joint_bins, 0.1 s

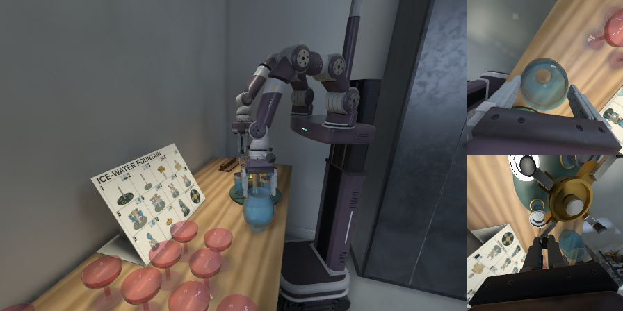R joints -33 35 31 70 23 34 -52, 464 127 244, 5 29 -96, -92 39 6, 15. L joints 17 41 30 88 -40 21 -69, 440 362 149, 0 24 -97, 100 2 0, 94. Torso joints 845. Base. Camera 622 1030 507, -12 -95 -30, -99 12 1

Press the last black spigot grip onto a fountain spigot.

128 128 129 128 129 127 127 0 128 128 128 128 128 128 128 255 128 128 128 128
